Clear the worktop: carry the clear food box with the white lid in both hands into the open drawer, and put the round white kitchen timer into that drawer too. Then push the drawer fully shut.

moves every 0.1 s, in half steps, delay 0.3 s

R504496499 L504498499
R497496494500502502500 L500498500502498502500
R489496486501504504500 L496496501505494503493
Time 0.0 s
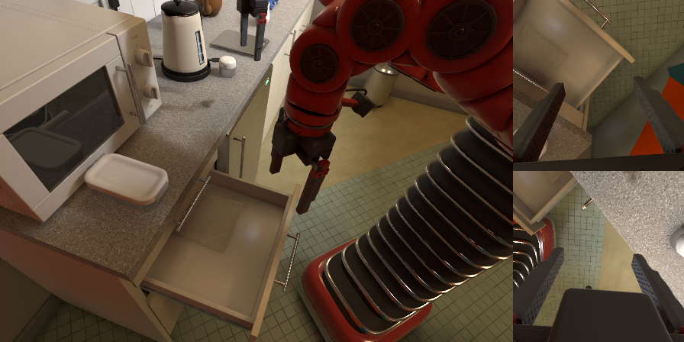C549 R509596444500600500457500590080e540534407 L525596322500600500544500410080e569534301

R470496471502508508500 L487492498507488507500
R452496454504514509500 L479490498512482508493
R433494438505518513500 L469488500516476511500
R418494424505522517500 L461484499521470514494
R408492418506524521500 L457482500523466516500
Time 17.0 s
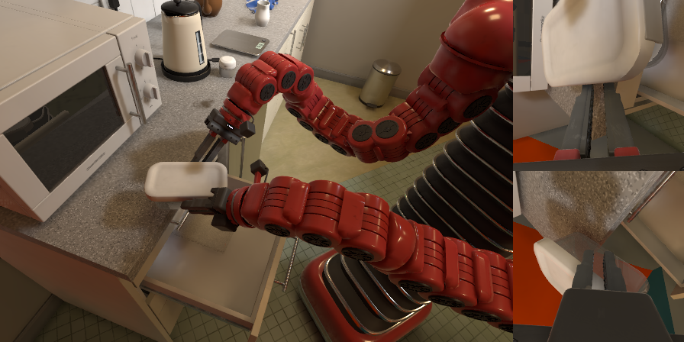C549 R480628356446572456579562504011e549609411 L480627331430561537567574504011e575603298

R573498488500500498500 L568504505e528534578
R585504487500500498500 L580512505500508498500e532532577
R587518489498500498500 L582526504500508498500e530540570
R579536488498500498500 L575544506500508498500
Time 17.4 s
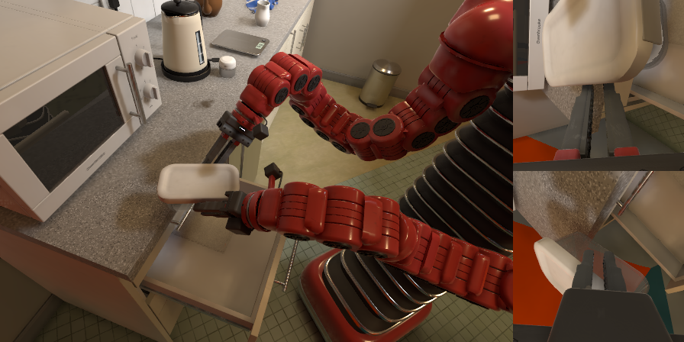C549 R486628356445572457579562503011e551609413 L486627330430561538567574504011e578609307

R559562490 L556566507
R539584492 L538588507
R521604492500498498500e538588497 L522606508e525584505
R511614494e540604486 L512620510
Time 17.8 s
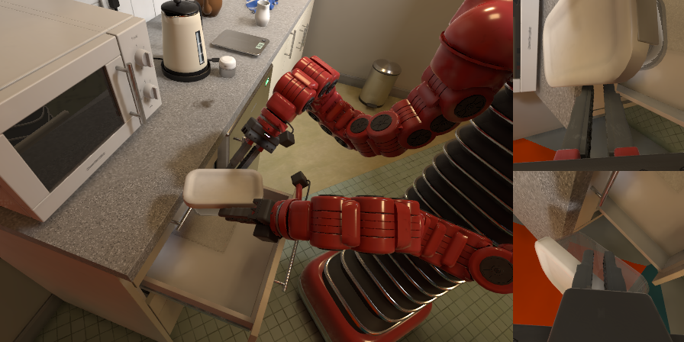C549 R500631354444572458579562501011e559609419 L499631329431560540567574503011e584615320

R505618493 L506624509
R505620495e545600481 L504626509
R504620497e547592481 L506624509
R502618498e543586479 L504622509
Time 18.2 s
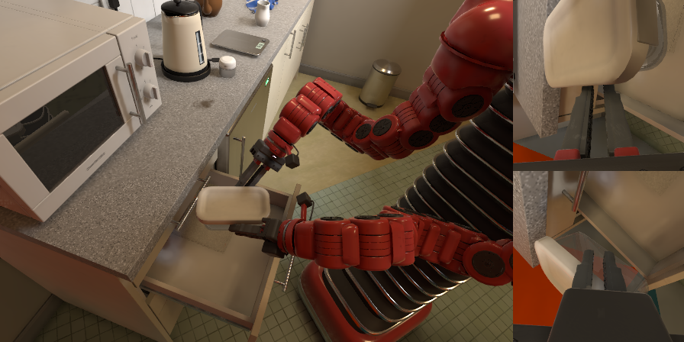C549 R505651354445572458579561500011e568626419 L504651329432561540567574502011e590632322

R496616499e536580477 L498614513
R488606500e526572477 L491610514
R474596505e515558481 L477596519
R465584509e501544484 L466584523
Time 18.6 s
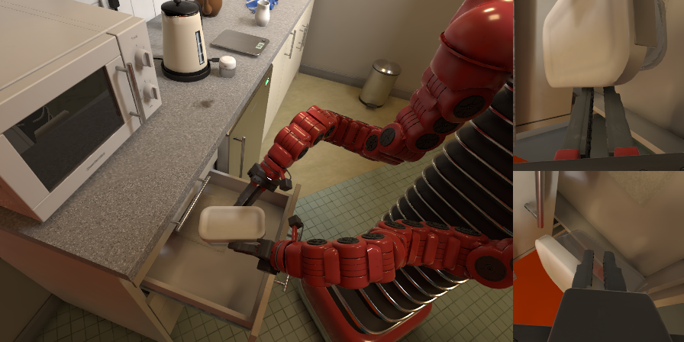C549 R504672354445572458580560500011e576641416 L503672329432562540568574501011e594643320

R454574515e487534484 L458574527
R448566514e478530482 L454572527
R446564515 L453568530500504500500
R446560515 L455562529e442494444
